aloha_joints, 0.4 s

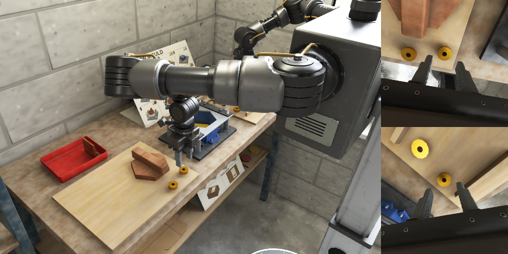R joints 89 33 -119 91 -60 -2 -5, 531 -285 84, 0 0 -100, -45 -89 0, 46. L joints 85 28 -117 113 -64 -15 -4, 423 200 77, 0 0 -100, 5 -100 0, 46. Torso joints 864. Camera -144 808 786, 55 -62 -57, -74 -67 1
[1.485, 0.481, -2.041, 1.978, -1.123, -0.264, -0.062, 0.42, 1.546, 0.575, -2.076, 1.591, -1.049, -0.033, -0.087, 0.42, 0.864]

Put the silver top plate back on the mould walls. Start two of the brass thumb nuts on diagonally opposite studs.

[1.436, 0.474, -2.051, 1.920, -1.092, -0.289, -0.113, 0.42, 1.493, 0.557, -2.084, 1.530, -1.011, -0.046, -0.122, 0.42, 0.863]
